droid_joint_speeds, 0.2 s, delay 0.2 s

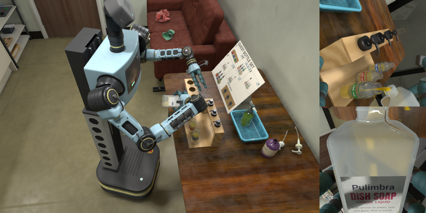R joints 30 4 -43 91 74 -101 130, 322 92 185, -53 55 -65, 12 -71 -70, 58, tips 18 -37 130, 19 37 131, -19 37 131, -19 -37 131. L joints -19 29 18 118 -92 68 -91, 434 232 206, 51 -75 -42, -21 -58 79, 112, tips 19 66 131, 19 -66 131, -19 -66 131, -19 66 131. Torso joints 710. Base. Camera 426 -781 1132, -15 64 -75, 97 23 0

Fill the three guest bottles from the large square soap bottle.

[0.00, 0.00, 0.00, 0.00, 0.00, 0.00, 0.00, 0.62, 0.000, 0.000, 0.000, 0.000, 0.000, 0.000, 0.000, 0.000, 0.000, 0.000, 0.000, 0.000, 0.00, 0.00, 0.00, 0.00, 0.00, 0.00, 0.00, 0.00, 0.000, 0.000, 0.000, 0.000, 0.000, 0.000, 0.000, 0.000, 0.000, 0.000, 0.000, 0.000, 0.000, 0.000, 0.000, 0.00]
